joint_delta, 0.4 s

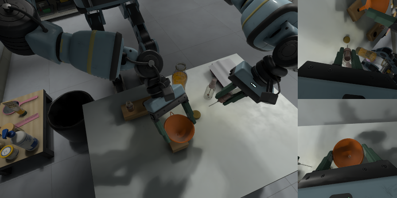R joints 115 8 -104 74 31 -52 -100, 701 25 126, 68 17 -71, 25 -97 1, 87. L joints 103 20 -52 41 82 -94 -39, 660 202 128, -23 -45 -86, -73 -51 46, 23. Torso joints 162. Base. Camera 862 -95 565, -56 14 -82, 35 93 -8

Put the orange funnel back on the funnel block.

R493498498491494507501499 L500500500500500500500490 B500500500
